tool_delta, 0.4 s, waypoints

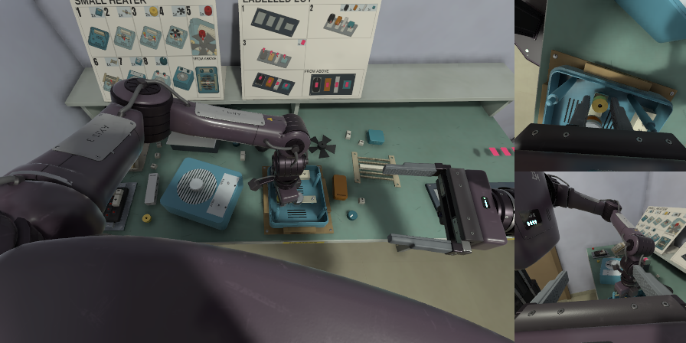R 222 340 141, -96 21 19, 19 -4 98, 110. L 73 656 286, 0 100 0, -24 0 97, 34. Base. Camera 702, 0 86 50, 100 0 0

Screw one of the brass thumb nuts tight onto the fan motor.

R500500500500500500500 L500500500500500404492 B500500500
